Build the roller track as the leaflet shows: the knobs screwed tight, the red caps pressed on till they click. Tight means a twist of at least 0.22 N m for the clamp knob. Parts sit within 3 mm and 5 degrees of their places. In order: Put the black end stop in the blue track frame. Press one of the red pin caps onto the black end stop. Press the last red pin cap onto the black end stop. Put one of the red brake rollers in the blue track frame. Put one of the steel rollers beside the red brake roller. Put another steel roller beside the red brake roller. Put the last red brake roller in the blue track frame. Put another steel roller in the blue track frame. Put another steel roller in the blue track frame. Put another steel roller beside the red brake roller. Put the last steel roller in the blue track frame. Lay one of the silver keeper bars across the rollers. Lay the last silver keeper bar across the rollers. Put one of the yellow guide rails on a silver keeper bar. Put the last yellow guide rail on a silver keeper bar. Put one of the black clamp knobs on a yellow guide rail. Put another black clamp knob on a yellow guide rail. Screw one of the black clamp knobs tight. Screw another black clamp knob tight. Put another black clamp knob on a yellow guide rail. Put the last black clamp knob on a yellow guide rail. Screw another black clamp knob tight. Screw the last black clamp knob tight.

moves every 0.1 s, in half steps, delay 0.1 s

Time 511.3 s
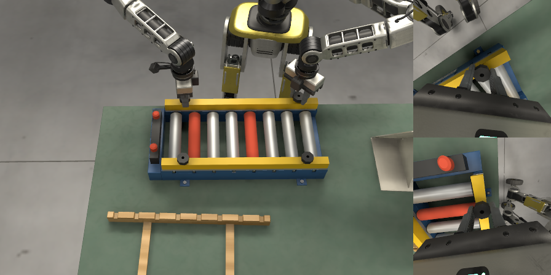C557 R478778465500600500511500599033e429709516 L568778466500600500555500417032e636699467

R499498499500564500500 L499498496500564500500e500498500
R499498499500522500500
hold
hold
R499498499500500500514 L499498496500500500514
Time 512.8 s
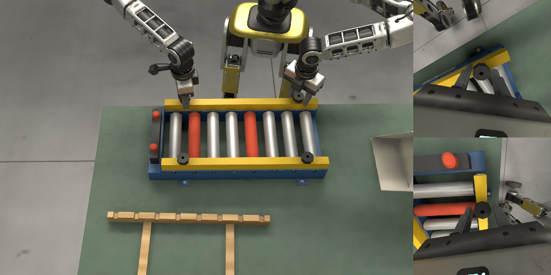C557 R478778465500600500461500592044e429710516 L568778465500600500589500454044e635697467

R500500500500388500500 L499500501500390500500
R500500500500388500500 L500500500500388500500e499490501
R500500500500386500500 L500500500500388500500
R500500500500386500500e500498500 L501500501500388500500
R500500500500386500500 L500500500500388500500
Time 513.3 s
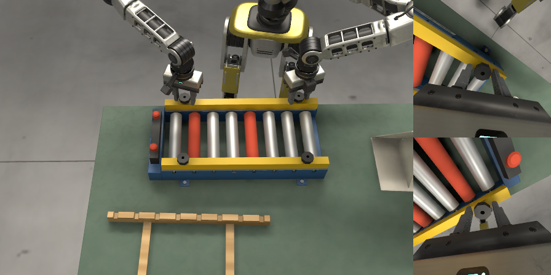C557 R478778465500600500400500508044e429710516 L568778465500600500583500555044e634695467

R500500500500386500500 L500500500499390501500e497490503
R499502501500388500500 L500500500499390501500
R500500500500388500500e500498500 L500500500500388500500
R500498500500386500500 L500500500501388501500
R500498500500386500500 L500500500500388500500e496490501
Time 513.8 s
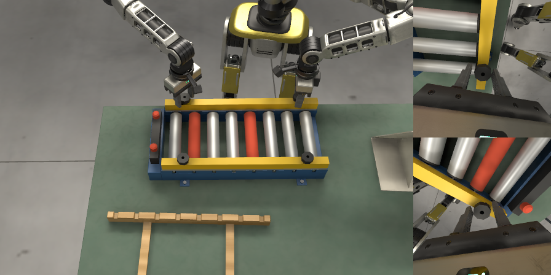C557 R478778465500600500447500415044e429710516 L568778465500600500492500600044e634694468

R500502500500388500500 L500500500500388500500
R500500500500388500500 L500500500500390500500
R500500500500386500500e500496500 L500500500500390500500e493490501
R500500500500386500500 L500500500500388500500
R500500500500388500500 L500500500500388500500e494486503
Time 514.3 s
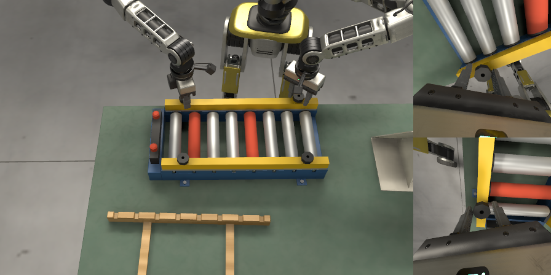C557 R478778465500600500550500413044e429710516 L568778465500600500409500541044e633691468

R500500500500388500500 L500500500500388500500
R500500500500386500500 L500500500500388500500
R500500500500386500500e500498500 L500500500500390500500e491486503
R500500500500386500500 L500500500500390500500
R500500500500394500460 L500500500500396500460
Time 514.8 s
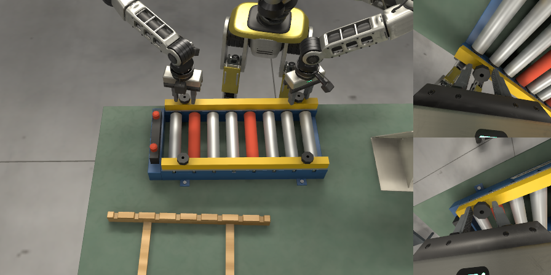C557 R478778465500600500600500504044e429710516 L568778465500600500420500440044e631688469

R500500500500436500460 L500500500500436500460
R500500500500478500461 L499498499500478500467
hold
R500500500500508500500 L499498499499508501500
R500500500500550500500 L499498499500548500500
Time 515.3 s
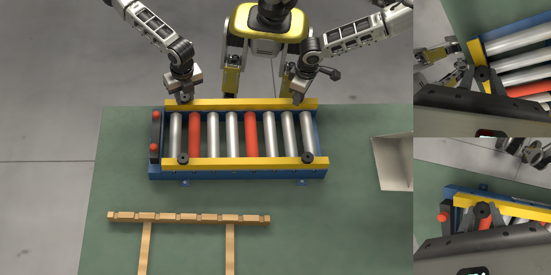C557 R478778465500600500591500542032e429711516 L568778466500600500450500414033e631687469

R500500500500592500500e501494499 L499498499500590500500e504506499
R500500500500610500500 L499498499500610500500
R500500500500612500500 L499498499500612500500
R500500500500612500500 L500498500500612500500e507508499
R500500500500614500500 L500498500500612500500
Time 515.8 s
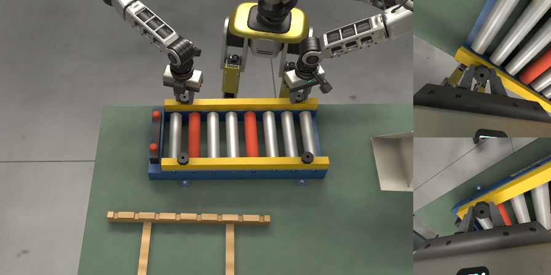C557 R478778465500600500590500455032e429711516 L568778465500600500401500484033e632690468

R501500499500614500500e500492500 L500498500500612500500
R501500499500614500500 L500498500500612500500
R501500499500614500500 L503498500500610500500e506506500
R501500499500612500500 L503498500500610500500
R501500499500612500500 L503498500500612500500
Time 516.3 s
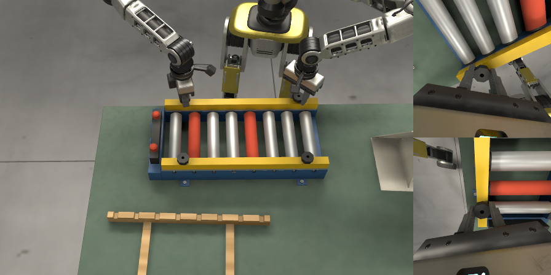C557 R478778465500600500513500401032e429710516 L568778466500600500431500572033e633692468

R501500499500614500500 L504498499500612500500e507506502
R501500499500614500500e501496499 L504498499500612500500
R501500499500614500500 L504498496499612499500
R501500499500614500500 L504498496499612499500
R501500499500612500500e500496500 L504498496499612499500e503502500
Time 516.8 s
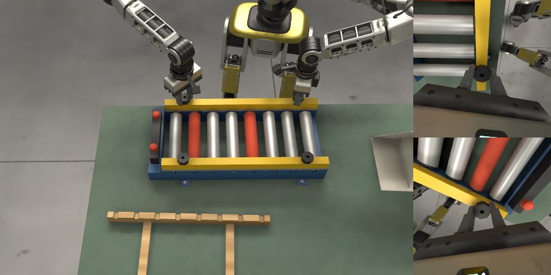C557 R478778465500600500412500452032e429710516 L567779466499600500541500591033e634696467

R500500497500612500500 L504498496499612499500
R500498497499614499500 L503498494499610499500
R500498497499614499500 L503498494499610499500e503502500
R500498497500614500500 L502498493499612499500
R500498497500614500500e500494500 L502498493499612499500
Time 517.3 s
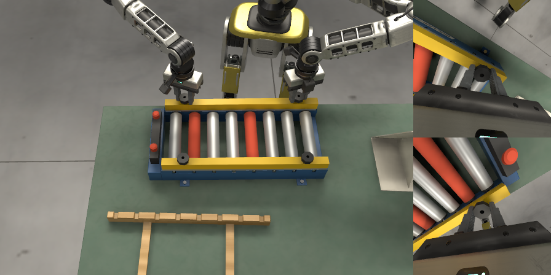C557 R478778465500600500416500555032e429710516 L568779466500600501600500508033e635697467

R500498497499614499500 L502498493499612501500
R500498497499612499500 L502496493499612501500e503502503
R500498497500612500500e501498499 L499496493499612501500
R500498497500614500500 L499496493499610501500
R499498499500606500500 L497496494499602501500
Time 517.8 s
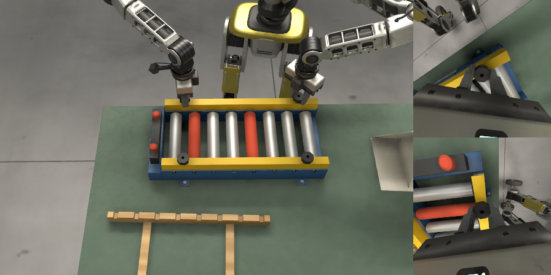C557 R478778465500600500498500600032e429709516 L568779466500600500563500423033e635698467

R499498499500566500500 L497496494499564501500
L497496494499522501500
hold
hold
R499498499500500500514 L499496496499500501515
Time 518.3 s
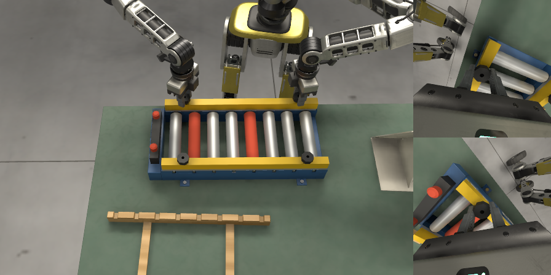C557 R478779465500600500548500588032e429710516 L568779466500600500519500402033e636699467

R499498499500500500512 L499496496499500501511
hold
hold
R501502501500474500500e501496499 L499500501500474500500
R501500501500428500500 L499500501500428500500e494492500
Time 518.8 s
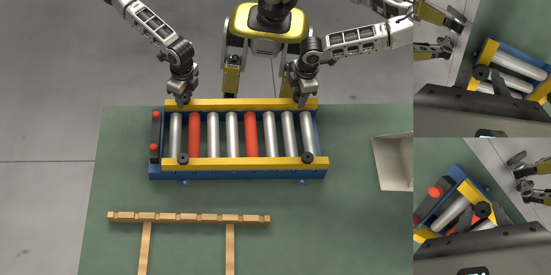C557 R478778465500600500541500591044e429709516 L568778465500600500526500404044e636699467

R500500500500398500500 L500500500500398500500
R500500500500390500500 L500500500500390500500
R500500500500390500500e500498500 L500502500501388501500e499494501
R500500500500390500500 L500502500501388501500
R500500500500388500500 L500500500500388500500
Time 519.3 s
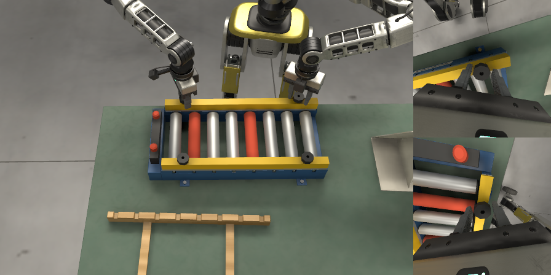C557 R478778465500600500443500582044e429709516 L568778465500600500596500473044e635697467

R500500500500388500500 L500500500500388500500e496492501
R500500500499388499500 L500500500500388500500
R500500500499388499500e500494503 L500498500500388500500
R500500500500390500500 L500498500500388500500e496492501
R500498500499390501500 L500500500500388500500
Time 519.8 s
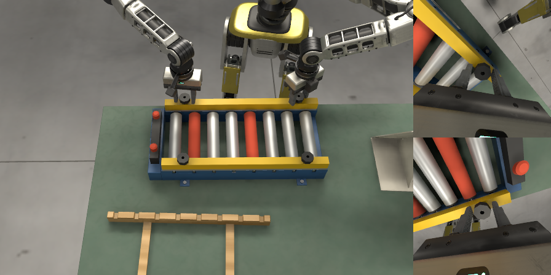C557 R478778465500600500401500489044e429709516 L568778465500600500569500572044e635695468

R500500500500388500500 L500500500500388500500
R500500500500388500500 L500500500500388500500e496490501
R500500500500388500500 L500500500500388500500
R500500500500390500500 L500500500500388500500
R500500500500390500500 L500500500500388500500e496490501
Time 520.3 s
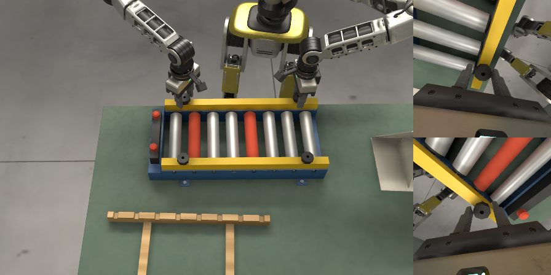C557 R478778465500600500461500408044e429710516 L568778465500600500470500595044e634694468

R500500500500388500500 L500500500500388500500
R500500500500388500500 L500500500500388500500
R500500500500390500500e500496500 L500500500500388500500e494488503
R500500500500390500500 L500500500500388500500
R500500500500388500500 L500500500500388500500
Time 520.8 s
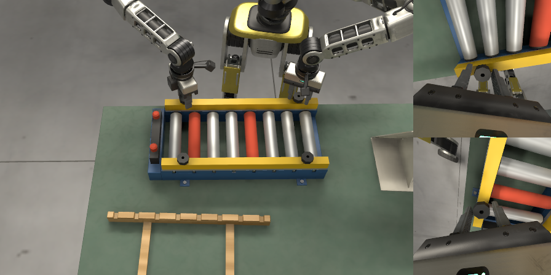C557 R478778465500600500562500422044e429710516 L568778465500600500402500518044e632691468

R500500500500388500500 L500500500500388500500e491486503
R500500500500388500500 L500500500500388500500
R499500501500388500500e501498499 L500500500500388500500
R500500500500390500500 L499500501500388500500
R500500500500414500460 L500500500500414500460
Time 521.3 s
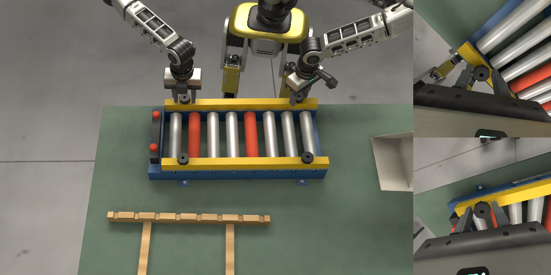C557 R478778465500600500600500507044e429711516 L568778465500600500429500429044e631688469

R500500500500460500460 L500500500500460500460
R500500500500490500467 L499498499500490500467
L499498499500500500500
R500500500500526500500 L499498499500528500500
R500500500500572500500 L499498499500572500500
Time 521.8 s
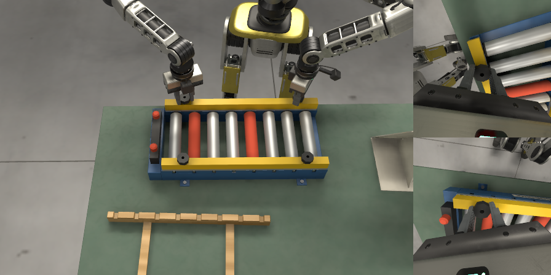C557 R478778465500600500595500532032e429711516 L568778466500600500450500414032e630687469

R500500500500602500500e501494499 L499498499500602500500e504508499
R500500500500610500500 L499498499500612500500
R500500500500612500500 L499498499500612500500
R500500500500612500500 L499498499500612500500e504508499
R501500499500610500500e500492500 L501498499500612500500
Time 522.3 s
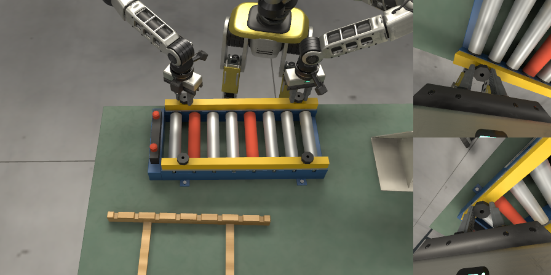C557 R478778465500600500580500440032e429711516 L568778466500600500400500493032e632690468

R503500500500610500500 L501498499500612500500
R503500500500612500500 L501498499500612500500
R501500499500612500500 L501498499500612500500e506506500
R501500499500612500500 L501498499500612500500
R501500499500612500500e500494500 L503498497500612500500
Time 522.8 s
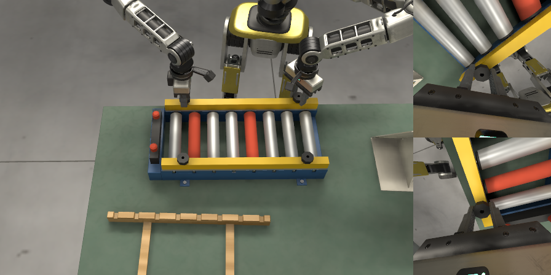C557 R478778465500600500475500403032e429710516 L568778466500600500456500590032e633693468

R501500499500612500500 L503498497500612500500
R503500497500612500500 L503498497500612500500e506504500
R503498497500612500500 L503498497500612500500
R503498497500610500500 L503498497500612500500
R502498496499610499500 L503498494500612500500e504504502
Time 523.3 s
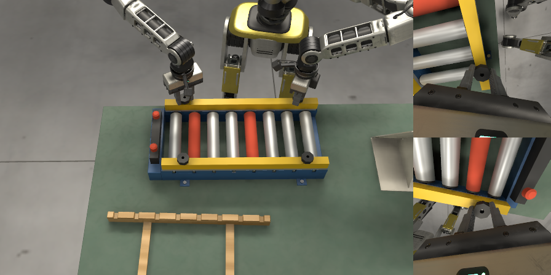C557 R478778465500600500403500475032e429710516 L568779466500600500558500581032e634696467

R502498496499612499500e501498499 L503498494500612500500
R500498497500612500500 L503498494500612500500
R500498497500612500500 L503498494500612500500
R500498497500612500500e501496499 L503498494500612500500
R500498497500612500500 L500498494500612500500
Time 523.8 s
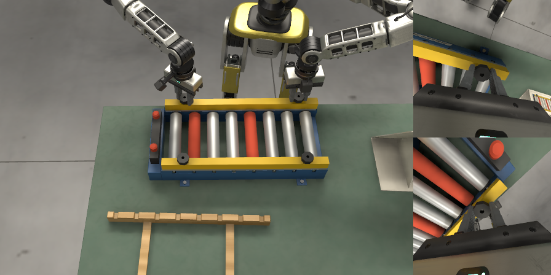C557 R478778465500600500432500573032e429709516 L568779466500600500599500487032e635697467

R500498497500612500500 L500498494500612500500e501502501
R500498497500612500500e501498499 L500498494500612500500
R500498497500612500500 L500498494500612500500
R499498499500612500500 L500496494500612500500
R499498499500586500500e501496499 L499496496500586500500
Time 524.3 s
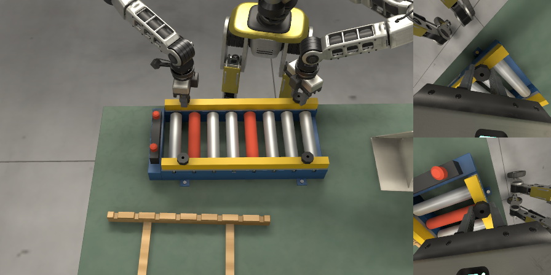C557 R478779465500600500531500595032e429710516 L568779466500600500536500407032e636699467

R499498499500540500500 L499496496500540500500
L499496496500510500500
hold
hold
R499498499500500500515 L499496496500498500514
R499498499500500500512 L499496496500498500512
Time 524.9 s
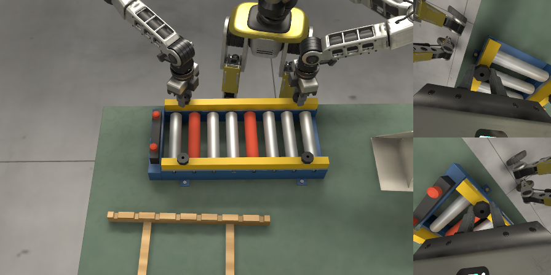C557 R478779465500600500548500588032e429709516 L568779466500600500518500402032e636699467

hold
L501500501500500500500
R501500501500474500500 L501502501500474500500
R501500501500428500500 L500502500500428500500e496494501
R500500500500396500500e501502499 L500500500500398500500
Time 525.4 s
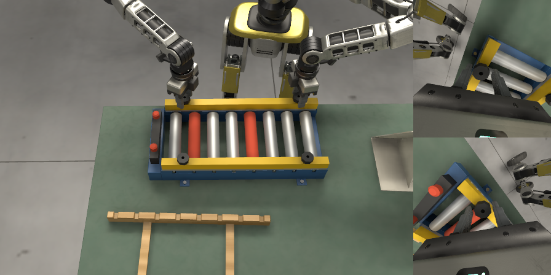C557 R478778465500600500533500594044e429709516 L568778465500600500534500406044e636698467

R500500500500388500500 L500498500500388500500
R500500500500386500500 L500500500500388500500
R499502501500386500500e500498500 L500502500500388500500e497494500
R499500501500388500500 L499500501500388500500
R500498500499388501500 L499498501500388500500
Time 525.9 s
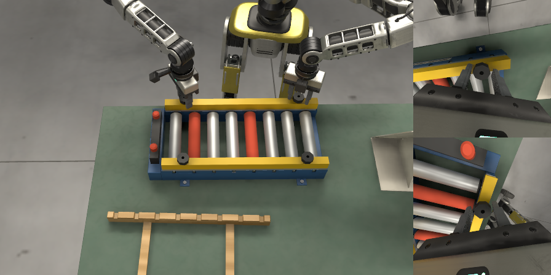C557 R478778465500600500441500581044e429709516 L568778465500600500596500474044e635697467

R500500500500386500500 L500500500500386500500e499492501
R500500500500386500500 L501500499500386500500
R500500500500388500500e501496499 L500500500500388500500
R500500500500388500500 L500500500499388501500
R500500500500386500500 L500500500499388501500e497490503
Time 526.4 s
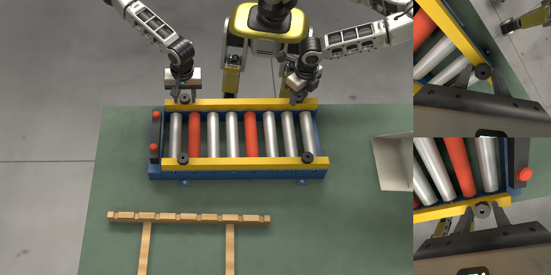C557 R478778465500600500401500486044e429710516 L568778465501600500569500573044e634696467

R500500500500386500500 L500500500501388501500
R500500500500388500500 L500500500500388500500
R500500500500388500500e500496500 L500500500500386500500e496488501
R500500500500386500500 L500500500500388500500
R500498500500386500500 L500500500500388500500
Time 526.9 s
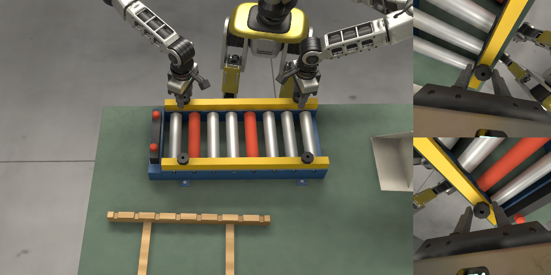C557 R478778465500600500476500403044e429710516 L568778465500600500458500591044e633693468

R500500500500388500500 L500500500500388500500e496490501
R500500500500388500500 L500498500500388500500
R500500500500386500500 L499500501500386500500
R500500500500386500500e501496499 L501500501500386500500e494488503
R500500500500414500460 L500500500500414500460
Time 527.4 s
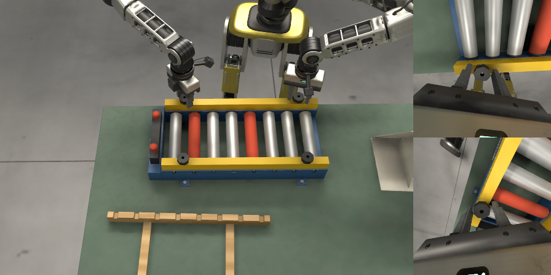C557 R478778465500600499575500434044e429710516 L568778466500600500400500505044e632690468

R500500500500460500460 L500500500500460500460
R501500499500490500467 L500500500500490500467
hold
R501500499500522500500 L500500500500524500500
R501500499500564500500 L500500500500568500500
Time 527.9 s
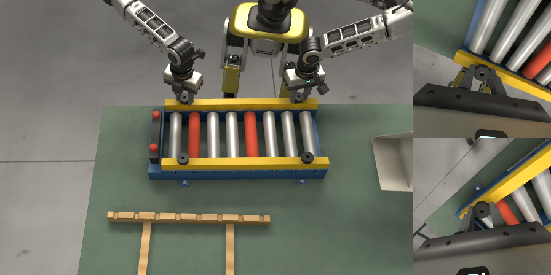C557 R478778465500600500591500458032e429710516 L568778466500600500403500477032e632690468

R501500499500592500500 L500500500500596500500e501506499
R501500499500600500500 L500500500500602500500
R501500499500602500500e500494500 L501500499500604500500
R501500499500604500500 L503500500500604500500
R501500499500602500500 L503500500500604500500e503506500
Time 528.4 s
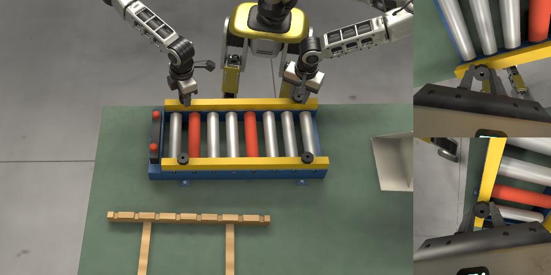C557 R478778465500600500534500406032e429710516 L568778466500600500418500557032e633692468

R501500499500600500500 L503500500500604500500
R501500499500602500500 L504500499500604500500
R501500499499602499500e501498499 L503500497500604500500
R501500499499602499500 L503500497500604500500
R501500499499600499500 L504500496500604500500
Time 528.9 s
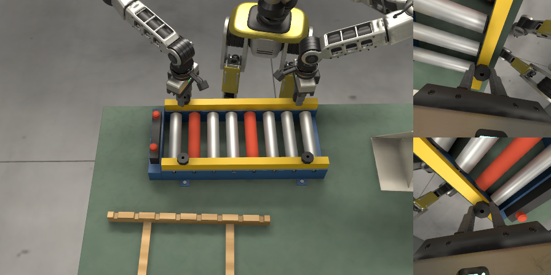C557 R478778465500600500434500425032e429710516 L568778466500600500513500599032e634695467

R501500499500600500500 L504500496500604500500e506504503
R501500499500600500500e501496499 L504500496500604500500
R500500497499600499500 L503500494500604500500
R500500497499600499500 L503500494500604500500
R500500497500600500500 L503500494500604500500
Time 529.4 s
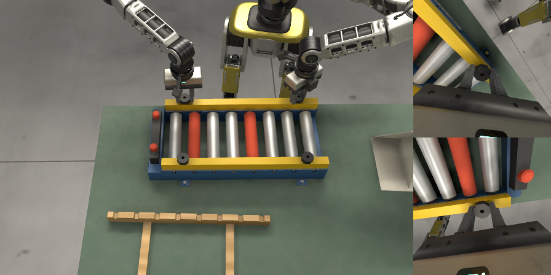C557 R478778465500600500401500510032e429710516 L568778466500600500590500543032e635696467

R500500497500600500500e500494500 L502500493500604500500e504502502
R500500497500590500500 L502500493500592500500
R500500497500570500500 L502500493500570500500
R500500497500544500500 L500500494500546500500
R500498497500522500500 L500500494499522501500
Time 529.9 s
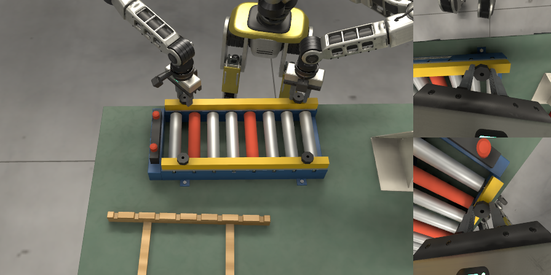C557 R478778465500600500436500577032e429709516 L568778466500600501594500465032e635698467

hold
hold
R500498497500514500500 L500500494499512501500
R500498497500526500500 L500500494499520501500
R500498497499532501500 L500500494499524501500
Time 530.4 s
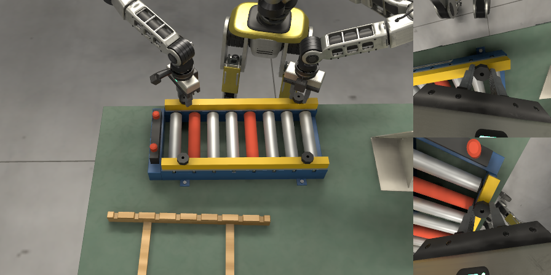C557 R478778465500600500445500583032e429710516 L568778466500600501590500456032e636698467

R500498497499530501500 L500500494497522500500
R500498497500522500500 L500500494497516500500
hold
hold
R500498497500506500514 L500500494499504501514
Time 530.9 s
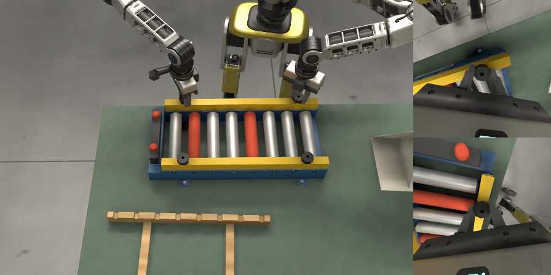C557 R478778465500600500458500591032e429710516 L568778466500600501585500447032e636698467

R500498497500504500512 L500500494499504501513
hold
L499500499500502500500
R500502503500502500500
hold
